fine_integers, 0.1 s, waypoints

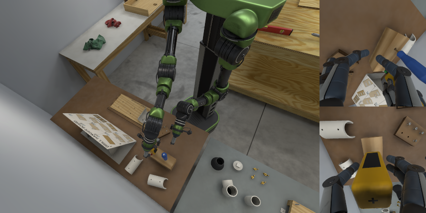R 642 281 1008, 0 0 -100, -92 -39 0, 62, tips 0 -40 146, 12 39 147, -12 39 147. L 511 298 970, 41 7 -91, 69 63 36, 51, tips 0 16 146, 12 -16 147, -12 -89 139. Base. Camera 660 562 1907, -21 -47 -86, -82 56 -11
64198,28062,100754,26131,-17397,-49,6173,0,-4008,14572,1151,3891,14656,-1152,3858,14668,51132,29798,96968,11726,25027,3464,5127,0,1582,14556,1152,-1610,14686,-1151,-8900,13884,0,0,0

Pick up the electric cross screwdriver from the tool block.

64158,28003,100842,26045,-17544,-53,3731,0,-2808,14572,1151,2691,14656,-1151,2658,14668,51104,29776,96993,11731,25031,3479,5172,0,1654,14561,1152,-1620,14682,-1151,-8930,13865,17,6,-2
